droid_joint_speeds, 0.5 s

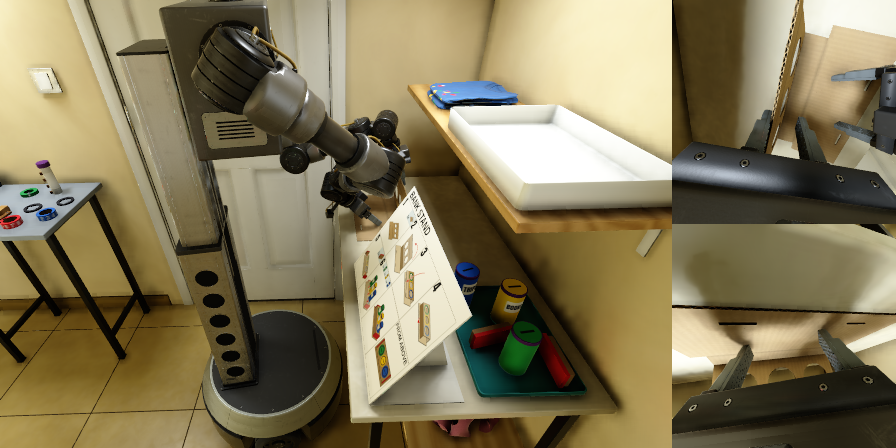R joints 51 -10 -121 78 -20 -71 129, 411 121 18, 65 20 -73, -29 96 0, 91. L joints 12 -4 -16 105 -10 -104 107, 499 128 134, 25 -3 -97, -96 13 -25, 34. Torso joints 876. Base. Camera 130 -869 700, 13 81 -57, 99 -17 -1

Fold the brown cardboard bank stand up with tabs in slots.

[0.00, 0.00, 0.00, 0.00, 0.00, 0.00, 0.00, 0.17, -0.05, 0.02, -0.01, 0.04, 0.00, 0.01, 0.01, 0.82, 0.000, 0.000, 0.000, 0.000]
